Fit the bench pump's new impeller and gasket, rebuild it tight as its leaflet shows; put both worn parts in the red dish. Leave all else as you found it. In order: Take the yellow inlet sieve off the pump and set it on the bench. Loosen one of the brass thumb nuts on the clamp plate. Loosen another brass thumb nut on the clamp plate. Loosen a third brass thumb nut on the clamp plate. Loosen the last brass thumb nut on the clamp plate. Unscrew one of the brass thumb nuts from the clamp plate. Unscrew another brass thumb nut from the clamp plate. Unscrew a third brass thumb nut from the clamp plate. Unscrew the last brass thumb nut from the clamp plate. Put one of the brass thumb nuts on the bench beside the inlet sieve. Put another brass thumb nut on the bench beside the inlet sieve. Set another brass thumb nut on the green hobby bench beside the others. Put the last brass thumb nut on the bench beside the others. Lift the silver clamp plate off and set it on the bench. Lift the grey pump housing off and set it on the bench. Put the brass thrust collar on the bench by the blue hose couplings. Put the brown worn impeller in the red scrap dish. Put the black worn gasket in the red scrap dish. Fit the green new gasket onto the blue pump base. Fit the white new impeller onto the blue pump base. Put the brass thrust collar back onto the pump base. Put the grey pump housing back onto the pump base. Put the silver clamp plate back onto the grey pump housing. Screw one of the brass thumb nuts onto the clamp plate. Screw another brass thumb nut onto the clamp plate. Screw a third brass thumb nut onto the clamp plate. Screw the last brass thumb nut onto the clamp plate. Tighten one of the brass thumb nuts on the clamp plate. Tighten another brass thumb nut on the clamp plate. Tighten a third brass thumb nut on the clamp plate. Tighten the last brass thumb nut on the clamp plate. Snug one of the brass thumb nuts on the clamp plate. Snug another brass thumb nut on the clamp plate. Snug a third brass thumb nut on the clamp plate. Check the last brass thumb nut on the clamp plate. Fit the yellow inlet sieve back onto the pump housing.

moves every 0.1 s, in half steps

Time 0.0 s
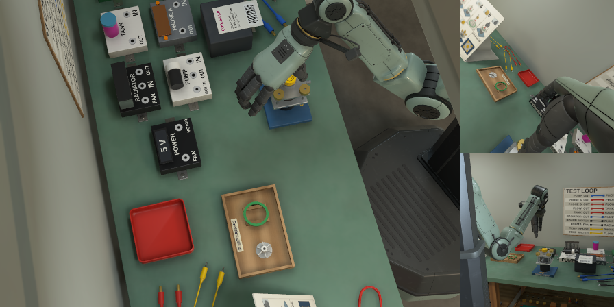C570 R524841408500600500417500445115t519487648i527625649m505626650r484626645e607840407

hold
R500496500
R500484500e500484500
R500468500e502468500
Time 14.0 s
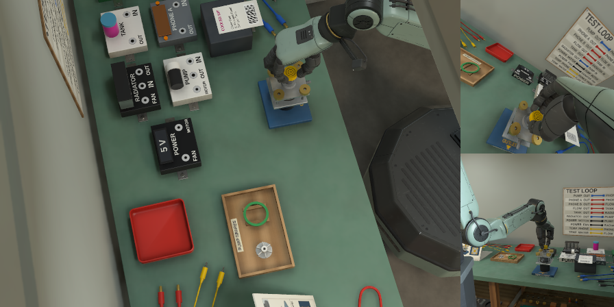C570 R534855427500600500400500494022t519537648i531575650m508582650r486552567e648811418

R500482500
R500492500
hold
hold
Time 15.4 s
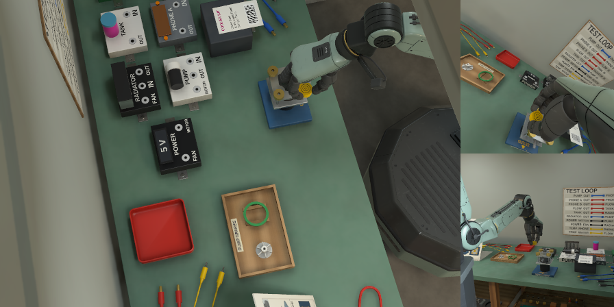C570 R542851412500600501400500494022t519538648i531575650m508582650r486552567e655813415

R539556428t503523492m500489496
R536564432498498500500
R536568436
R536572438
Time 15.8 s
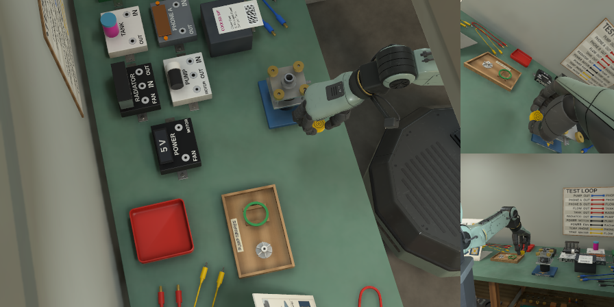C570 R551866397500600500400500493021t519538648i531574650m508582650r486552567e665815413

R533574439
R531576445
R528576453
R523570460
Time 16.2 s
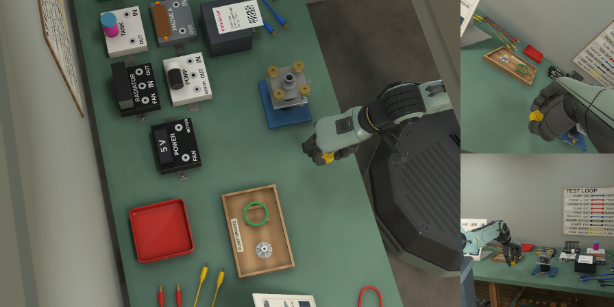C570 R557883385500600500400500493021t519538648i531574650m508582650r486552567e670815412

R515556476
R508540487
R503530494
R500522500t502516495i499491497m500492497
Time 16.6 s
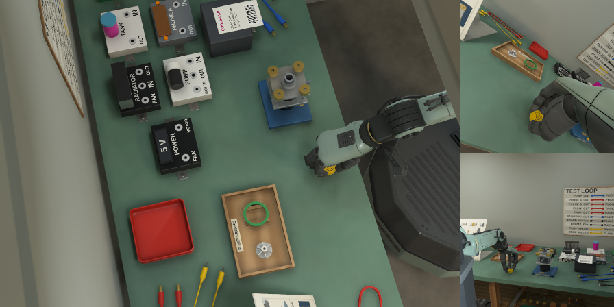C570 R559892382500600500400500493021t519538648i531574650m508582650r486552567e669815412

R500512500t502515495
hold
Rt502516496
hold
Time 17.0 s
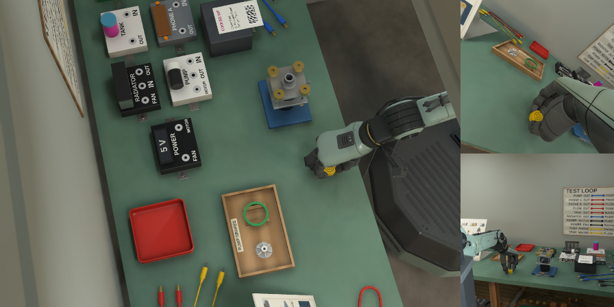C570 R559892382500600500400500493022t519537648i531574650m508582649r486552567e669815412

Rt502512497i498494498m499495498
Rt501504499i499498500m500498500
Rt500500499i500501500m500501500
Rt500499500
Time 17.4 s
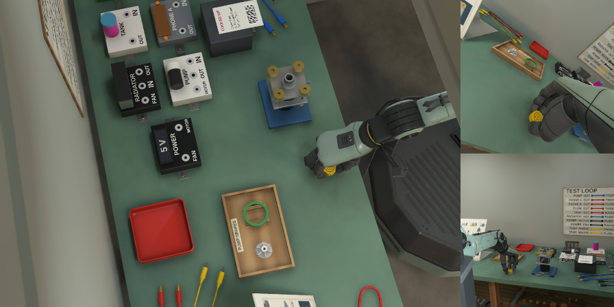C570 R559892382500600500400500493025t519535648i531575650m508583650r486552567e669815412

Rm500501500
Rt500499500i500501500m500501500
Rt500498500i500503500m500503500
Rt500494500i500509500m500505500r500498503
